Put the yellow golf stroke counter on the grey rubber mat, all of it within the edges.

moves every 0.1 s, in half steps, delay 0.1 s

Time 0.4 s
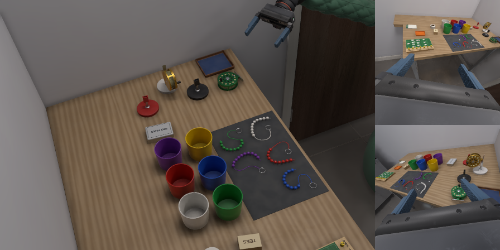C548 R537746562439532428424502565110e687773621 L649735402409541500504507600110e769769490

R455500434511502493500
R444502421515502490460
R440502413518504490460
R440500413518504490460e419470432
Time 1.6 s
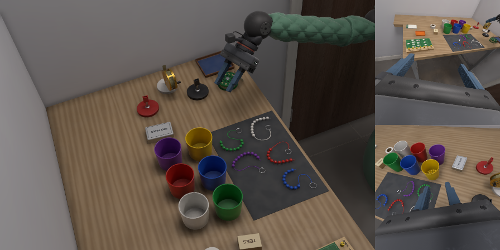C548 R500749509445566450428493569038e644753583 L648735402409541500503507600110e769769490

R441506414518504490500e413418442
R440510413518504490500e409408442
R446516422517504491500e417406449
R455518434514504492500e426410456
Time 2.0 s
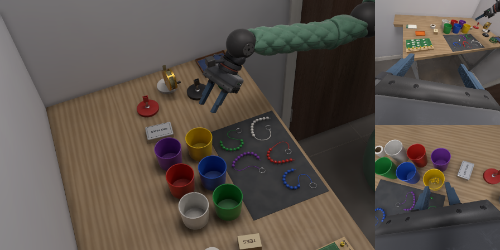C548 R487752490449576460430490570038e628738571 L648735402409541500503507600110e769769490

R469518454510502494500
R483514474506502497500
R492508490
hold
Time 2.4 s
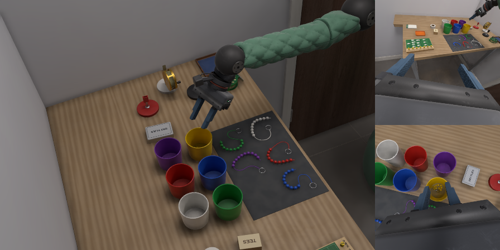C548 R481756481451581467431487571038e617725564 L648735402409541500504507600110e770769490

hold
hold
hold
R502496501
hold
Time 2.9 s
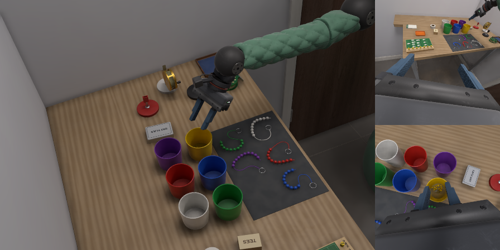C548 R481756481451581467431487571038e617724564 L649735402409541500503507600110e770769490

R502494504
R502492504
hold
R501496503
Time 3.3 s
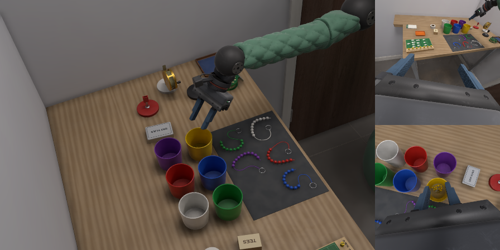C548 R481756481451581467431487571038e617724564 L648735402409541500504507600110e770769490

hold
hold
L501498503
R502494504 L501502503
Re486494496 L502506504e492510493
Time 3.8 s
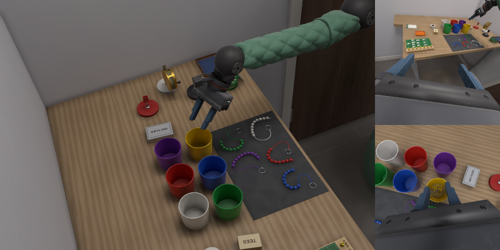C548 R481756481451581467431487571038e617724564 L648735402409541500504507600110e770769490

Re484500495 L502510504e492518493
Re485504494 L501514503e492522490
Re485502494 L500516500e492522490
Re485506494 L502522501e492526493
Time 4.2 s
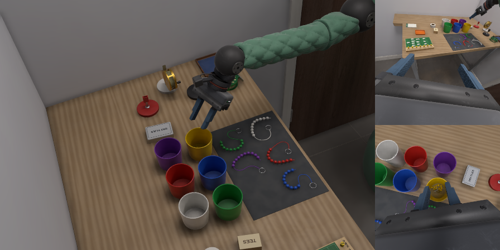C548 R481756481451581467431487571038e617726563 L649738402409541500504507600110e770772490

Re485510494 L502526504e492530493
Re486512492 L502528504e492534493
Re484516491 L501532503e491536492
Re483516493 L501534503e491538492
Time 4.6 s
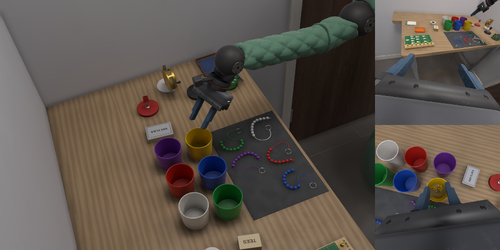C548 R481756481451581467431487571038e616731563 L649744402409541500504507600110e770778490

Re483516493 L501536503e491538492
Re483516493 L501538503e493540496
Re484516491 L501540503e491540495
R501494503e485504494 L501528503e495524497
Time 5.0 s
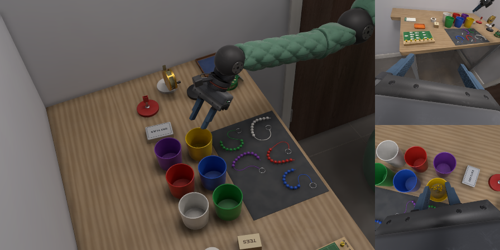C548 R481756481451581467431487571038e615738562 L649753402409541500504507600110e770786490

Re484508491 L502526504e495530492
Re483518490 L502536504e494542494
Re485506494 Le492526493
Re483510493 L501520503e492530490
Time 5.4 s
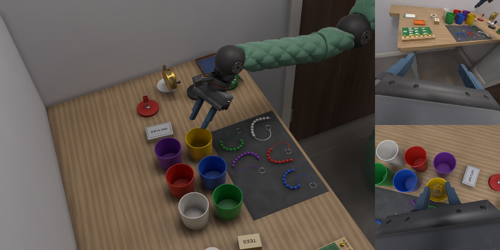C548 R481756481451581467431487571038e615742561 L649760402409542500504507600110e770791491

Re483520493 L502532504e493544489
Re483518490 L501536503e492542490
Re484516491 L501538503e492542493
Re483514493 L501536503e492540493
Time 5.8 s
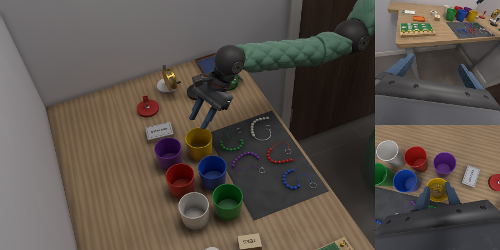C548 R481756481451581467431487571038e613747560 L649767402409542500504507600110e770799491

Re483514493 L501536503e492540493
Re483516493 L501534503e492542493
Re483516493 L502536501e492542493
Re483514493 L502536501e492542493
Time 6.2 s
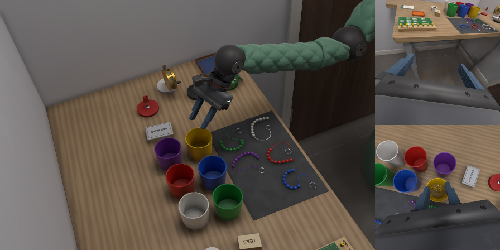C548 R481756481451581467431487571038e612753559 L649774402409541500504507600110e770807491

R502496501e483514493 L501536503e492542493
Re483514493 L501532503e493542491
Re483514493 L501530503e494542490
R502498504e485514494 L501526503e492538490
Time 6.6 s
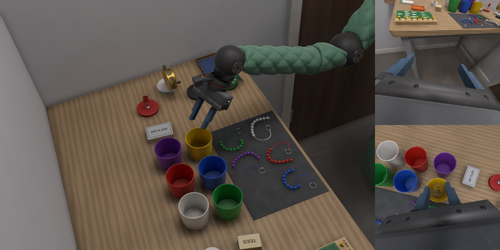C548 R481756481451581467431487571038e610758558 L649783402409541500504507600110e770816490

Re487508495 L501522503e492530493
Re488504493 L502518501e494522494
Re489500496 L502516501e494518494
Re490498497 L502512501e494516494
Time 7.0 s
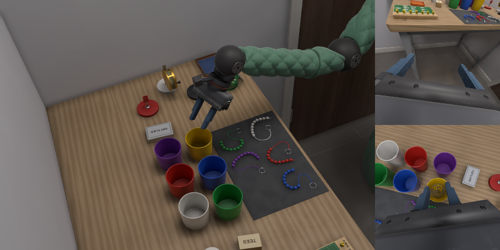C548 R481756481451581467431487571038e608762557 L649789402409541500504507600110e769823490

R501500503 L501510503e493512496
Le494508494
hold
hold
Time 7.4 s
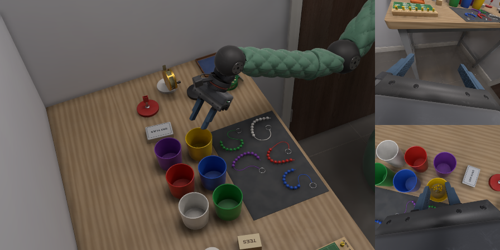C548 R481756481451581467431487571038e608764556 L649791402409541500504507600110e769825490

R501496503501500498495
R502500504502500497500
R502502504504500493500
R503510506509498484495
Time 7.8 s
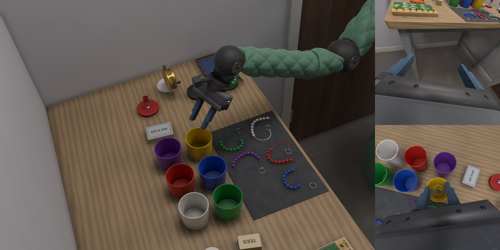C548 R481756481452581467430488571033e608763556 L649791402409541500504507600110e769825490

R504514509515498479500
R509520512521498473500
R511526513524498468500
R510534515526496464500
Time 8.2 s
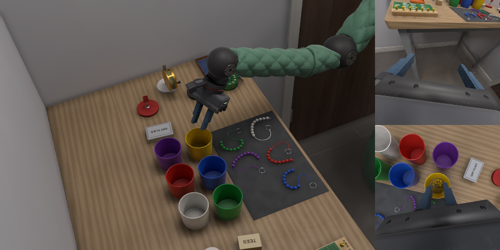C548 R482760482465590475428491569028e603756555 L649791402409541500504507600110e769825490

R508542514523496465500
R504552509518498473500
R501562505512500484500
R499566502
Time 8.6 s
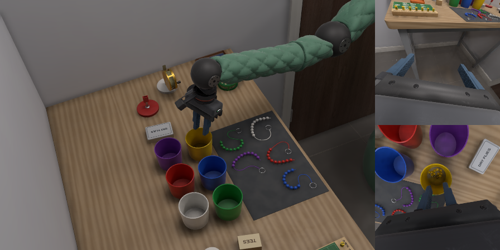C548 R483769484487599490425497566028e596740554 L649791402409541500504507600110e769825490

R497562501501500498500
R498552499
R500542500
R502530501
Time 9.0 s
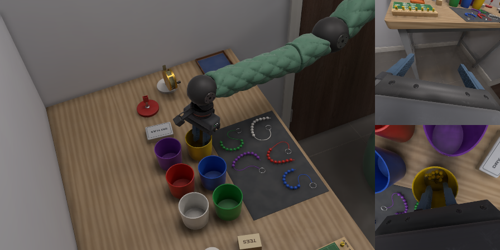C548 R482783483491599493425498566028e594737555 L649791402409541500504507600110e769825490

R501522503
R502512504
R502504504500500500495
R504500505
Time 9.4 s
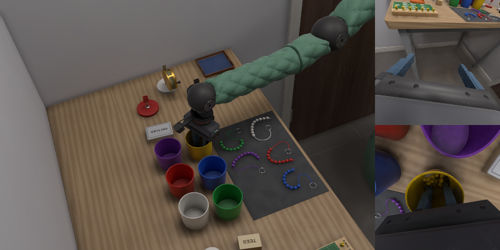C548 R481789483491599493425497566027e594737555 L649791402409541500504507600110e770825490

R504496505500500500495
hold
R504496505500500500495
hold
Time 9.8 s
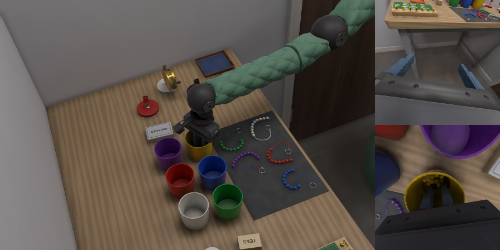C548 R481789483491599493425497566019e593736555 L649791402409541500504507600110e770825490

R506496506499500502496
hold
R505498503500500500497
hold
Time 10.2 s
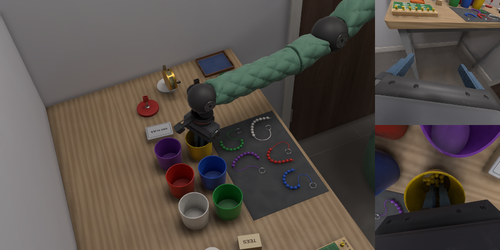C548 R481789483490599493425497566010e594738555 L649791402409541500504507600110e770825490

R504496505
hold
hold
hold
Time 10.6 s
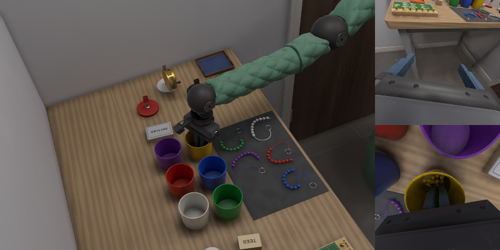C548 R481789482491599493425497566008e593736555 L649791402409541500504507600110e769825490

hold
hold
hold
R506496506
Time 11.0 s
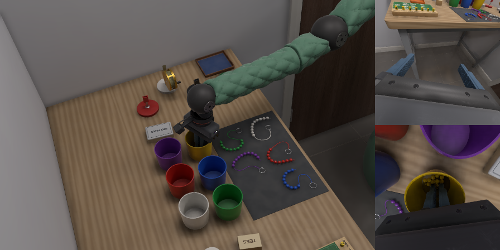C548 R481789483491599493425497566008e593736555 L649791402409541500504507600110e769825490

R508496507
R508498507
hold
hold
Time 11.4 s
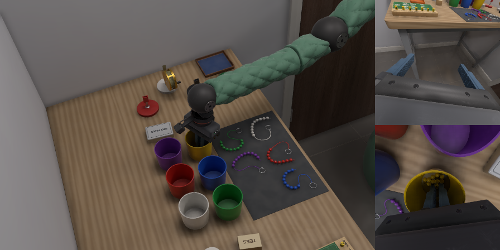C548 R482789483491599493425497566008e594738555 L649791402409541500504507600110e769825490

R506486506
R508472507
R508446507
R509426508499500502500
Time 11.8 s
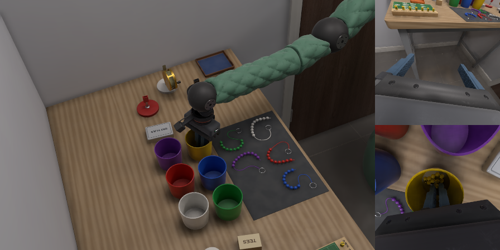C548 R482787483491599493425497566008e594739555 L649791402409541500504507600110e769825490

R508406507494500506500
R506400506490500513500
R501402503485500521500e510524503
R500410500481500528500
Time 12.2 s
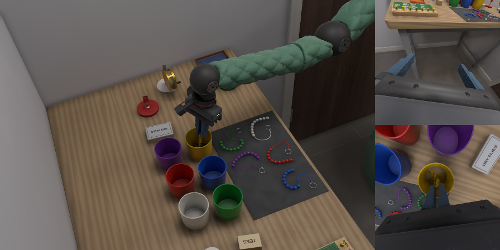C548 R483770484486598490425496566008e597742554 L649791402409541500504507600110e770825490

R497420501480500530500
R498424499480500530500
R498432499481500528500
R500442500483500525500
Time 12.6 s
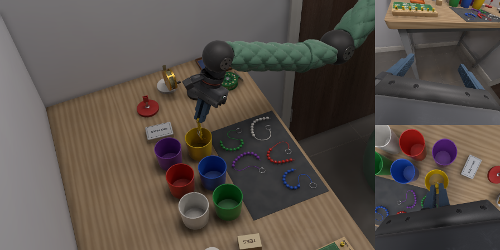C548 R483753483466591477427490567008e601752555 L649791402409541500504507600110e769825490

R500460500488500516500
R500474500491500511500
R499486502
hold
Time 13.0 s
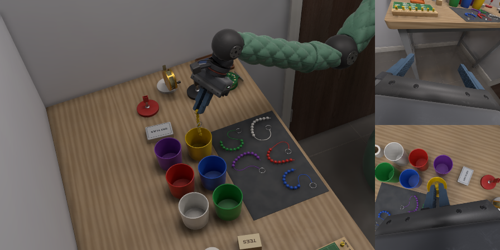C548 R482744483456584469428487568008e605757555 L649791402409541500504507600110e769825490

hold
hold
hold
hold
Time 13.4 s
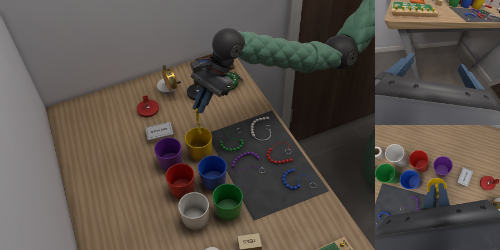C548 R482743483454583468428487568008e605757555 L649791402409541500504507600110e769825490

R502498501
hold
hold
R501496503
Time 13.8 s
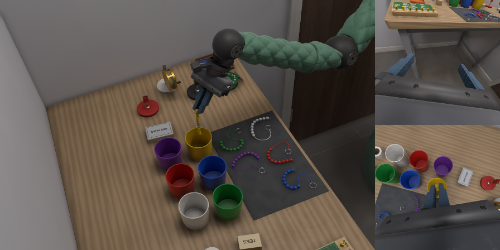C548 R482744483454583468428487568008e605757555 L649791402409541500504507600110e769825490

hold
hold
hold
hold
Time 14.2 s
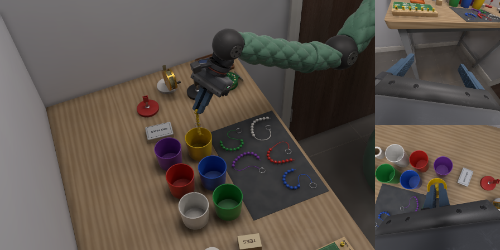C548 R482744483454583468428487568008e605757555 L649791402409541500504507600110e769825490

R501486503
R501474503499498502500
R503454502499496502500
R509440496499496502500e483470497
